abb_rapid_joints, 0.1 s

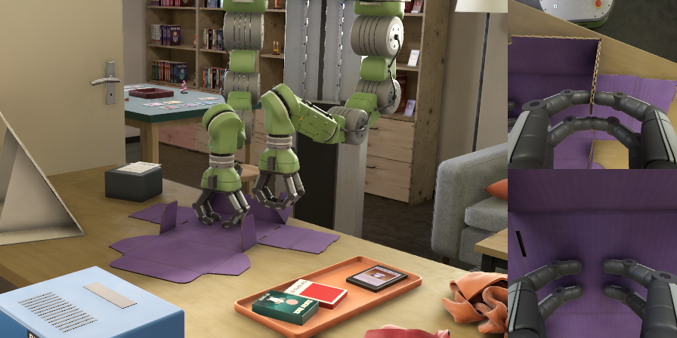R joints -17 6 39 63 128 138 60, 522 -60 760, 1 0 -100, 8 100 0, 23, tips 18 -20 131, 18 19 130, -18 21 131, -18 -20 131. L joints -17 -9 64 58 118 150 41, 485 72 812, -1 0 -100, 8 100 0, 0, tips 19 8 129, 18 -7 131, -18 -6 129, -18 4 130. Torso joints 625. Base. Camera 1928 591 1283, -90 -36 -24, -38 93 2
T_ROB_R: MoveAbsJ [-17.3,5.6,39.3,63.3,127.7,137.5,59.7], vmax, fine, tool0;
T_ROB_R: g_MoveTo 23.1;
T_ROB_R: Set_thumb [18.5,-19.7,130.5];
T_ROB_R: Set_index [18.4,19.3,130.4];
T_ROB_R: Set_middle [-18.4,21.2,130.7];
T_ROB_R: Set_ring [-18.4,-20.2,130.7];
T_ROB_L: MoveAbsJ [-17.2,-8.7,63.6,57.9,118.3,149.7,41.1], vmax, fine, tool0;
T_ROB_L: g_MoveTo 0.0;
T_ROB_L: Set_thumb [18.7,7.7,128.8];
T_ROB_L: Set_index [18.4,-6.7,130.8];
T_ROB_L: Set_middle [-18.4,-5.7,129.3];
T_ROB_L: Set_ring [-18.4,4.3,129.6];
Set_torso [624.6];
Set_base [0.0,0.0,0.0];

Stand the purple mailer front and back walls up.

T_ROB_R: MoveAbsJ [-17.2,5.6,37.4,63.4,129.3,135.5,61.0], vmax, fine, tool0;
T_ROB_R: g_MoveTo 32.9;
T_ROB_R: Set_thumb [18.4,-22.5,133.6];
T_ROB_R: Set_index [18.4,26.3,134.4];
T_ROB_R: Set_middle [-18.4,24.2,133.4];
T_ROB_R: Set_ring [-18.4,-20.8,133.5];
T_ROB_L: MoveAbsJ [-16.6,-2.1,56.1,57.2,122.3,144.7,45.1], vmax, fine, tool0;
T_ROB_L: Set_thumb [18.6,-8.1,118.5];
T_ROB_L: Set_index [18.4,18.8,110.0];
T_ROB_L: Set_middle [-18.4,18.3,110.4];
T_ROB_L: Set_ring [-18.4,-20.5,109.7];
Set_torso [623.4];
Set_base [0.0,-0.1,0.0];
